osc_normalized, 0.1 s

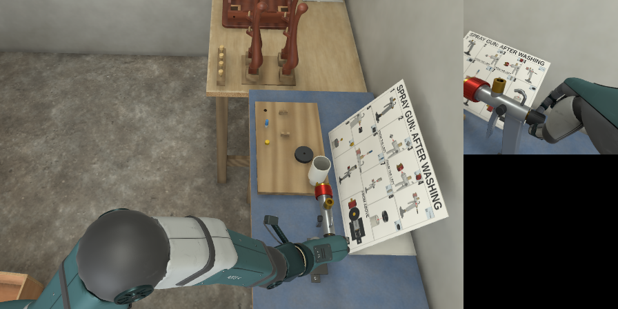R 387 -488 989, 46 -23 -86, 14 -94 32, 8, tips 12 31 124, 17 64 123, 6 45 63. Base. Camera 38 -293 1831, 55 7 -83, 16 -99 2

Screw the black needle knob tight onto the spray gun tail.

[-0.003, 0.002, 0.005, 0.089, 0.051, -0.013, 1.00, 0.006, -0.004, -0.004, 0.000, 0.000, 0.000, 0.000, 0.000, 0.000, 0.000, 0.000, 0.000]
